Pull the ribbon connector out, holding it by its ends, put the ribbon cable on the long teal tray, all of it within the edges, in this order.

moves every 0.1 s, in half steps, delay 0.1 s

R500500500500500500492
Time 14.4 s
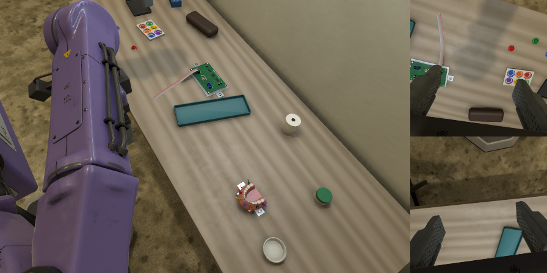C558 R464620328500600500441500581094e481565246 L463614432500600500441500581094e388543399

R501502506
R505504515501500498492
R512510534503500495500
R521518553506502490492
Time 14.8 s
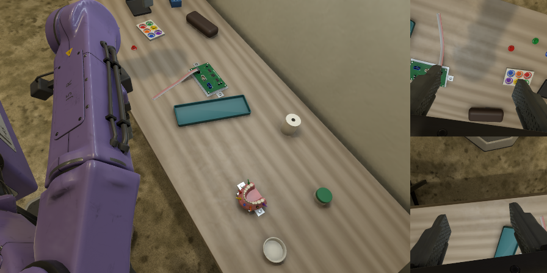C558 R465621330501600501441500581078e482565248 L463614432500600500441500581094e388543399

R529526577510502488500
R535532598512502484493 L499500502
R540536610513502482500
R542538617514502481492
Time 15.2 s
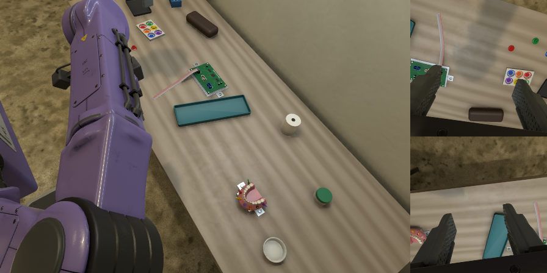C558 R471626346510599506442501582063e484561262 L463614432500600500441500581094e388543399

R544540618516502479500
R544540618517502480492
R542542617517502480500
R542542617514504481492
